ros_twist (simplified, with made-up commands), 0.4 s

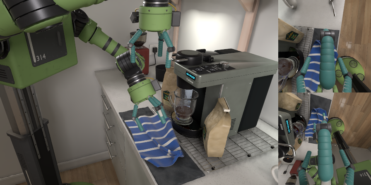R 492 22 357, 0 0 -100, 0 -100 0, 102. L 514 24 147, 58 -25 -77, -23 -96 13, 97. Camera 668 -485 533, -35 82 -46, 92 40 1

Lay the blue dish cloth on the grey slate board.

finished: true
